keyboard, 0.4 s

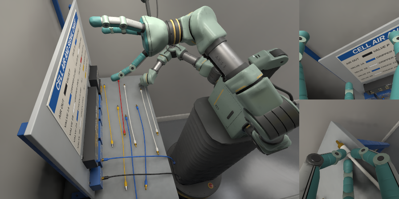R 16 866 991, -15 72 68, 15 69 -70, 12, tips 0 -14 147, 13 5 146, -13 5 146. L -89 196 353, -96 17 -20, -20 0 98, 142, tips 0 82 147, 71 -41 147, -71 -41 147. Base. Camera 1732, 6 74 67, 100 -8 0

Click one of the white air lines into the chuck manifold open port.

R> f5 x5 thumb 0 -3 0 index 1 -1 0 middle 5 -4 -1
